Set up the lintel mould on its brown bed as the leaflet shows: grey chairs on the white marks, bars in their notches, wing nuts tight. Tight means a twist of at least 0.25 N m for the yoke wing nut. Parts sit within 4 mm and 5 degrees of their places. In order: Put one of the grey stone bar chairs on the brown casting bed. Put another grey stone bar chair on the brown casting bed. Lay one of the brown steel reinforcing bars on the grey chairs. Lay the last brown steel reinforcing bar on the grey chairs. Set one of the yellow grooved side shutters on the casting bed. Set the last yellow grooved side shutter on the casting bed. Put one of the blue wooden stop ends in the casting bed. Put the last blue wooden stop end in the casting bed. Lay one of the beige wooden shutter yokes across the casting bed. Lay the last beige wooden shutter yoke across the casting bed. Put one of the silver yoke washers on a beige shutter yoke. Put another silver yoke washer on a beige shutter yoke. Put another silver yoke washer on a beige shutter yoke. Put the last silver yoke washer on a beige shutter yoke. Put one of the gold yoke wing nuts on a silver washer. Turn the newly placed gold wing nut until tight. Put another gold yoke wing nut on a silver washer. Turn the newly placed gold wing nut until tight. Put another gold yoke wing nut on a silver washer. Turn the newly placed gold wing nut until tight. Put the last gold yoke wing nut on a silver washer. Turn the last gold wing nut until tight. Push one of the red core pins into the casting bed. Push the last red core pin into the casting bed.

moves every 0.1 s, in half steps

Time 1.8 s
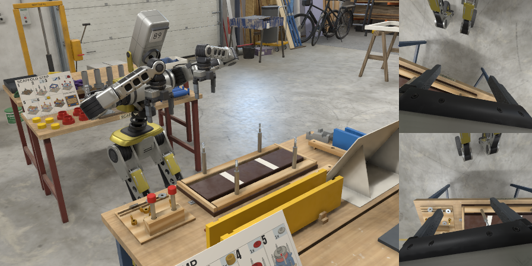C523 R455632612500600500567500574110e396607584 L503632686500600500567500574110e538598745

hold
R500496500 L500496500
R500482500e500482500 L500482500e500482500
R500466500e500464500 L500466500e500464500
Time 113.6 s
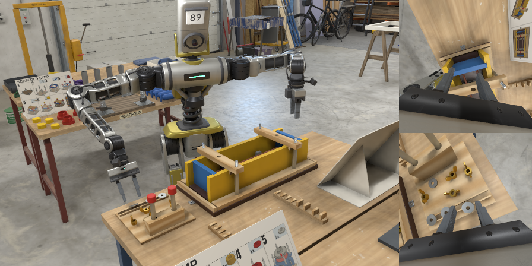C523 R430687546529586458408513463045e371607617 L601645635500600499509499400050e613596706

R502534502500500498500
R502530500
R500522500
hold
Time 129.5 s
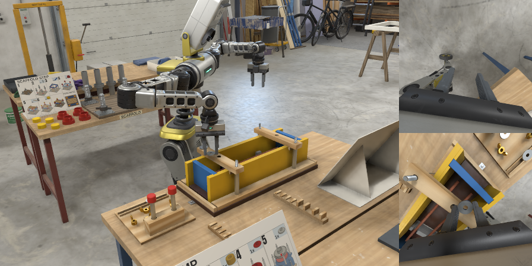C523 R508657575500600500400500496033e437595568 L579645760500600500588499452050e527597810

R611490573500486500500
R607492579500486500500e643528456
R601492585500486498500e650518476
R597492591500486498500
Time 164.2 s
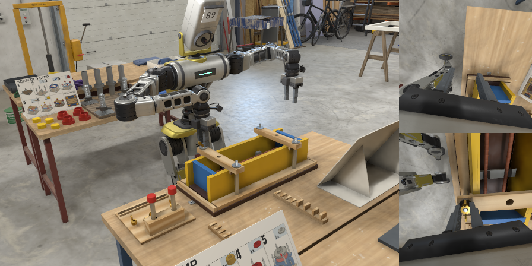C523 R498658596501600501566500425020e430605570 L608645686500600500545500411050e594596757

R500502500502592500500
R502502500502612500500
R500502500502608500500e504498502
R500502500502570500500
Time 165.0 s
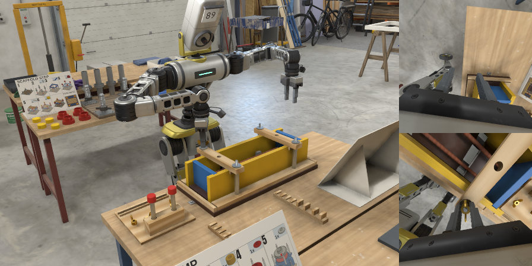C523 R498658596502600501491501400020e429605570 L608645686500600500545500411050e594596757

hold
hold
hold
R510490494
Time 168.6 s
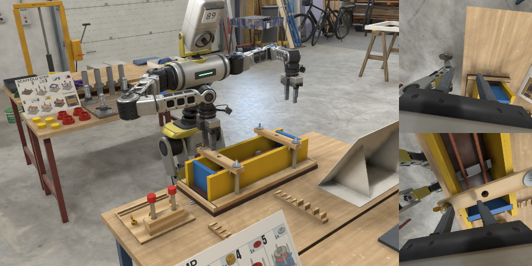C523 R504655584502600502546501411053e432604569 L608645686500600499545499411050e594597757

R440502503498490500500
R458502529500490500500
R483500548500490502500
R511500556500488502500
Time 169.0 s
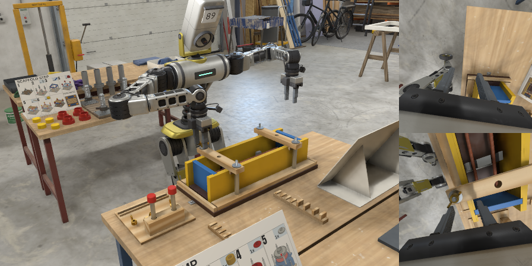C523 R496655590501600501554500416052e425604572 L608645686500600500545500411050e594597757

R543500553500488500500
R560500537502490500500
R564498509502490500500
R550498479500490500500e544492493
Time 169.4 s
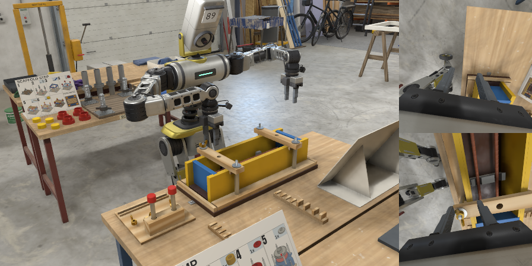C523 R508655595501600501561501421053e439605568 L608645686500600500545500411050e594597757

R527500458500490498500
R497502446500490498500
R467502444500490498500
R449502461500490500500
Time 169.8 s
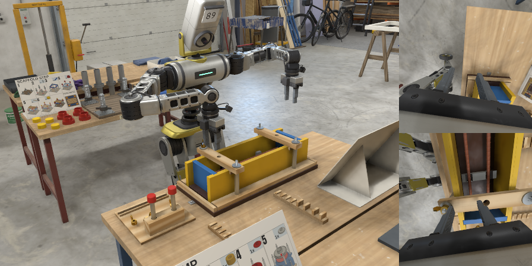C523 R505655585502600502566500425053e435604569 L608645686500600500545500411050e594596757

R442502489498490500500
R452502519498490500500
R473500542500490500500
R499500556500490502500
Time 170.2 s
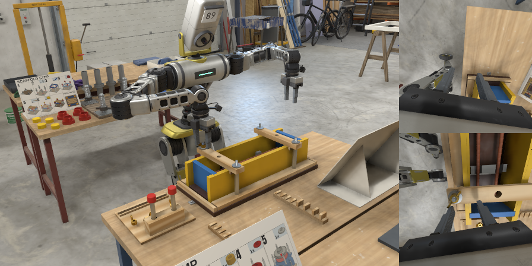C523 R497655589502600501572499430052e426604571 L608645686500600500545500411050e594596757

R529500564500488502500
R547500551
R550498525502496500500
R524500504
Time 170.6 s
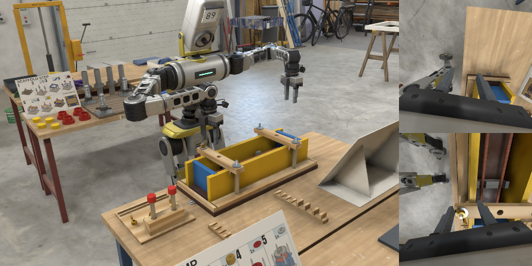C523 R505655598501600501575500434053e439605568 L608645686500600500545500411050e594596757

R482504500
R458512499
R460520491
R476520488
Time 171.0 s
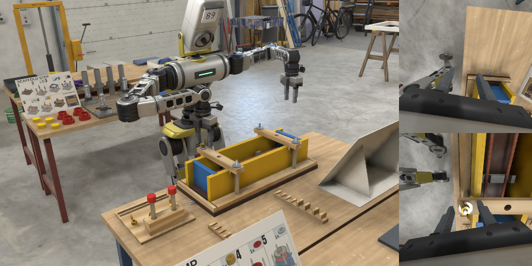C523 R499658596501600501575500434053e432606570 L608644686500600500545499411050e594596757

R490512494
hold
hold
hold
R500498500500500500460
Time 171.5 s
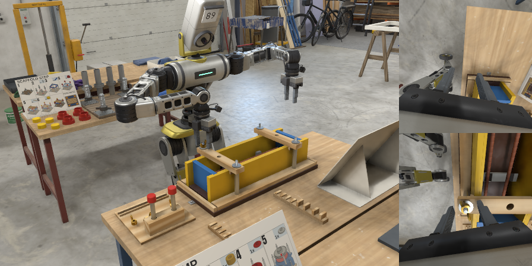C523 R498659596501600501575500434053e430606570 L608645686500600500545500411050e594596757

R500498500500500500460
R500500500500500500460
R500500500500500500480
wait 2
R500500500500522500500
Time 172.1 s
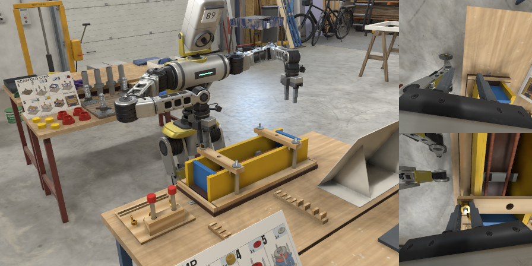C523 R498659596501600501575500434020e430606570 L608645686500600500545500411050e594596757

R500500500502560500500e498494500
R500500500502588500500
R498502500502596502500
R498502500502598502500
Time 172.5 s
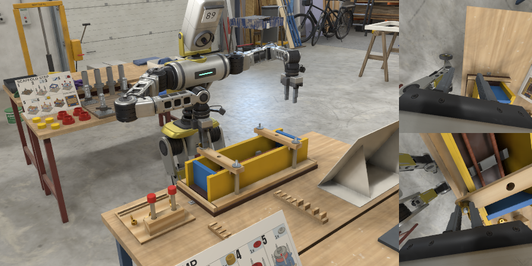C523 R498659596502600501528500404019e430606570 L608645686500600500545500411050e594596757

R498500500502598502500
R498500502502598502500
R498500502502598502500
R498500502502590502500e504498500
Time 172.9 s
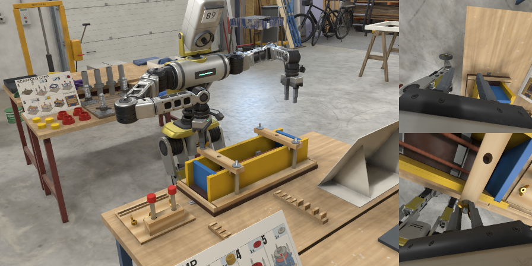C523 R498659596502600501466501406019e430607570 L608645686500600500545500411050e594596757

R500500502502576502500
R502500502502552500500
R502500502502524498500
hold
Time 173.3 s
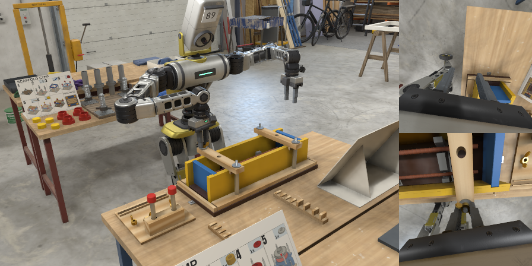C523 R498659596501600501428501431020e430607570 L608645686500600500545500411050e594596757

hold
R502500502500504498515
hold
hold
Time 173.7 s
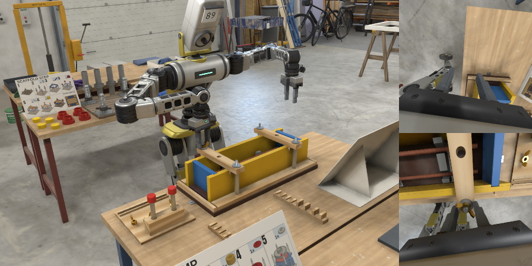C523 R498659596501600501427501432035e430607570 L608645686500600500545500411050e594596757

hold
R500490498502500500500
R500472500
R496450496500504500515
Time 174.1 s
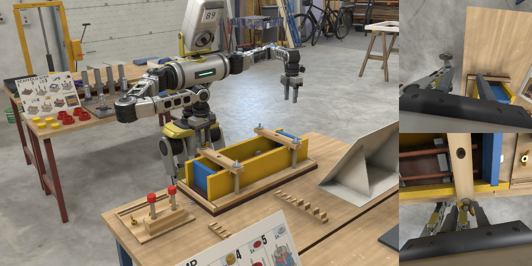C523 R498656596502600501426502432035e430606570 L608645686500600500545500411050e594596757

R488434492500510500500
R468440480500528500500
R438464463500550502500
R411484449500570502500
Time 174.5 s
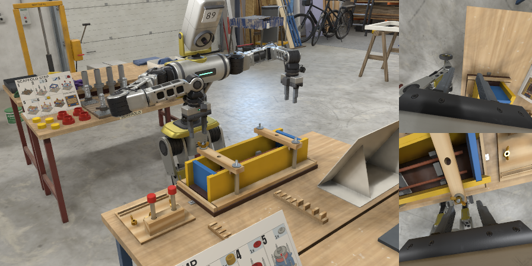C523 R491645591501600501414502449050e421601573 L608645686500600500545500411050e594596757

R393496443500584502500
R385500442500590502500
R381502444500592502500
R383502450500590502500
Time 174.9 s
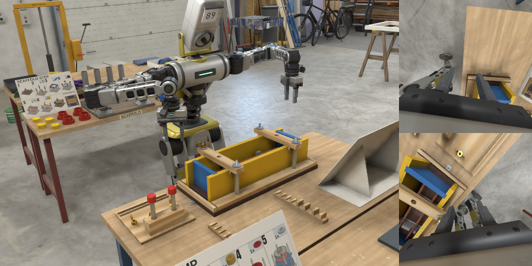C523 R467644579501600500401501512050e395598590 L608645686500600500545500411050e594596757

R387500455500584502500
R406500465500570502500e449492573
R432500477500550502500
R460500487500530502500
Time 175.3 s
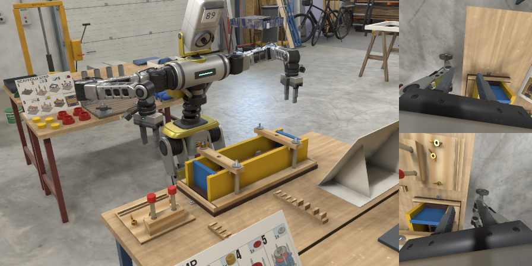C523 R447644572501600500420500560050e384596607 L608645686500600500545500411050e594596757

R482500494
hold
hold
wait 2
B500500501
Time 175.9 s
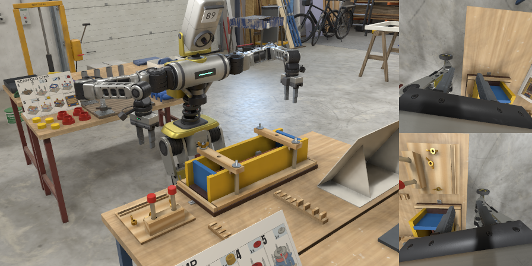C523 R444644571500600500424500565050e383596608 L608645686500600500545500411050e594596757

B499500508
B498500521
R502500500 L500500502 B497500537
L500500504 B496500550
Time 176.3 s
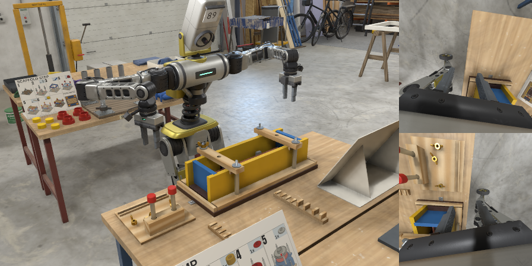C523 R449644570500600500421500561050e387596603 L608644692500600500548500413050e589596764

R502500500 B495500561
B494500568
B494499572
R500500500 B494499571
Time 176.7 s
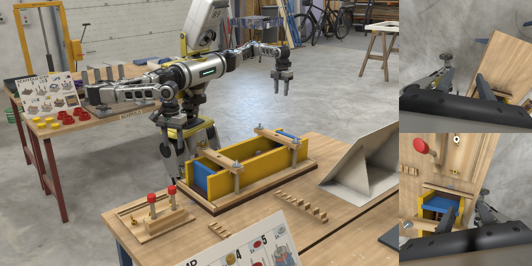C523 R473644566500600500410500543050e404596586 L601645720500600500566499425050e570596784

L500500500 B494499568
B495500561
B496500552
B497500539
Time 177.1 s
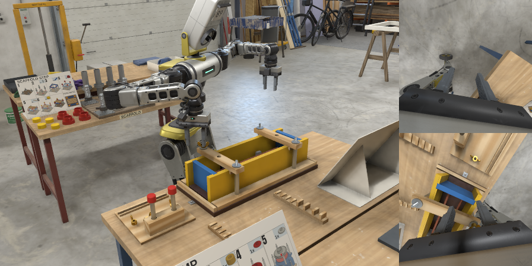C523 R493644567500600500403500525050e422596574 L591645742500600500579499439050e548596800

L500500498 B498500524
R498500500 L500500498
R498500500 L502500496
L502500498
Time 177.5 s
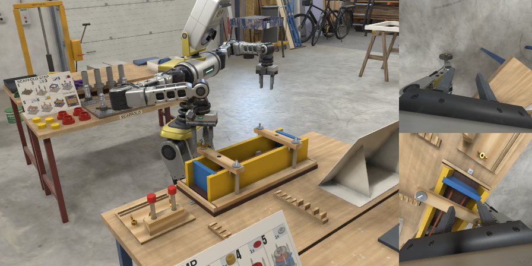C523 R498644568500600500402500521050e426596572 L588645746500600500581499442050e543596802

hold
hold
R490512492500490500500 L500500500
R480528484500478500484
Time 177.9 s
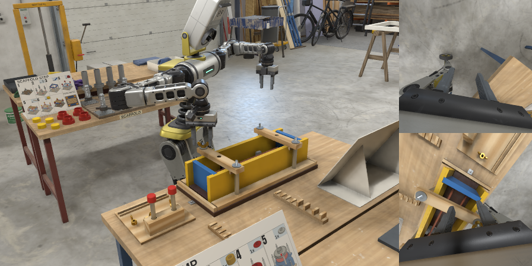C523 R497645567500600500402500518050e425596572 L589645746500600500581500442050e544596802

R464550472500462500500
R452566463500450500500
R441580455500440500500
R437586451498432500500
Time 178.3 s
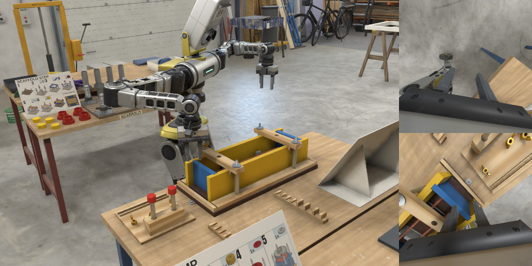C523 R487659560499600501401500484034e418593578 L589645746500600500581500442050e544596802

R435590449498428500500e478494520
R435588451500430498500e488500512
R437582453500434498500e494498506
R443574459498440500500e502500498
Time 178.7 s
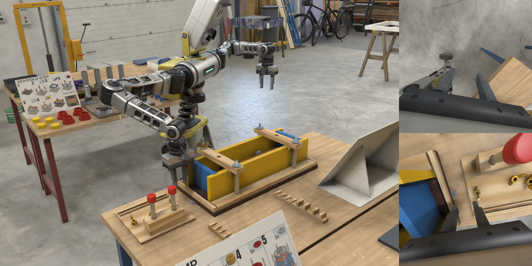C523 R473678550500600501422500438034e416592581 L589645746500600500581500442050e544596802

R460556469498454500500
R474536478498470500500
R486518490500484500500
hold
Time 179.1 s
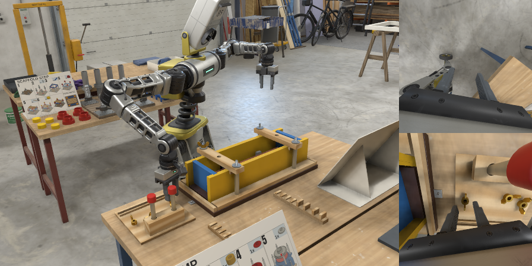C523 R467687545500600500440500420034e417593580 L589645746500600500581500442050e544596802

R500500500
hold
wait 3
R502512500
R502526502
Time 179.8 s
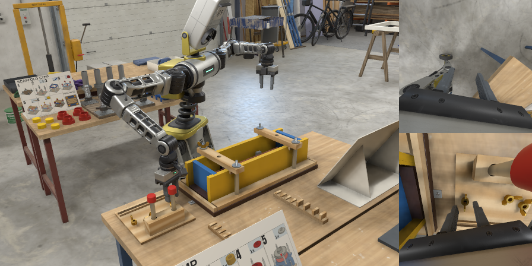C523 R467688545500600500440500420034e417593579 L589645746500600500581500442050e544596802

R502536500
R500538500
R500532500
R500522500
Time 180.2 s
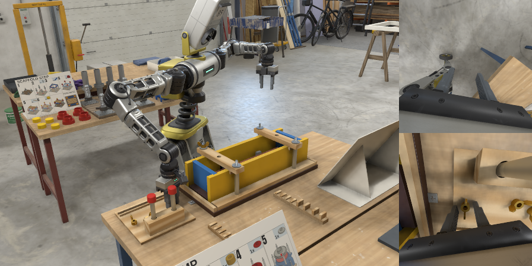C523 R467695545500600500440500420034e421594576 L589645746500600500581500442050e544596802

R502512500
hold
hold
hold
R500498500500500500466
